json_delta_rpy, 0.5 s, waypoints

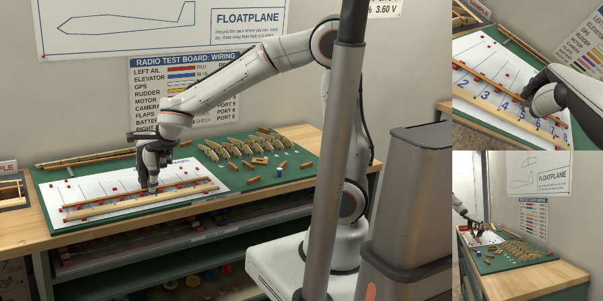R 480 332 40, 0 3 -100, 100 -2 0, 6, tips 21 51 177, 34 78 178, 9 79 178, -15 61 80, -31 60 72. Camera -654 720 669, 80 -45 -40, -47 -88 4

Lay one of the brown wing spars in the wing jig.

{"arm": {"position": {"x": -0.3, "y": 1.0, "z": 5.9}, "grip": 0.07, "thumb": {"thumb_x": 0.1, "thumb_y": -3.0, "thumb_z": 0.1}, "index": {"index_x": 0.2, "index_y": 2.7, "index_z": -0.2}, "middle": {"middle_x": 0.1, "middle_y": 2.4, "middle_z": 0.1}, "ring": {"ring_x": -0.3, "ring_y": 0.5, "ring_z": -0.4}, "little": {"little_x": 0.6, "little_y": -0.1, "little_z": 0.0}}}
